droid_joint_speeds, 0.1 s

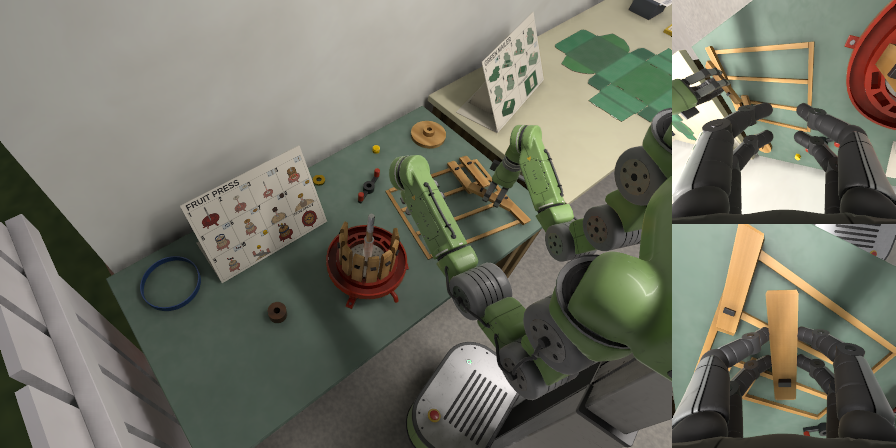R joints 37 -3 12 100 129 143 -7, 371 -392 53, 3 8 -100, -9 99 8, 25, tips 19 -21 146, 18 20 147, -18 20 146, -18 -20 146. L joints -26 -1 71 36 64 -116 -53, 492 -125 197, -4 -46 -89, 53 74 -41, 26, tips 19 21 147, 18 -21 147, -18 -21 147, -18 21 147. Torso joints 780. Base. Camera 201 627 1220, 36 -43 -83, -77 -63 0

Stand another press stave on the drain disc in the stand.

[0.06, 0.23, 0.53, -0.62, -0.10, 0.63, -2.21, 0.92, 0.000, 0.000, 0.000, 0.000, 0.000, 0.000, 0.000, 0.000, 0.000, 0.000, 0.000, 0.000, -0.02, 0.22, -0.57, -0.08, 0.50, 1.12, -0.22, 0.80, 0.000, 0.000, 0.000, 0.000, 0.000, 0.000, 0.000, 0.000, 0.000, 0.000, 0.000, 0.000, 0.000, 0.000, 0.000, 0.00]
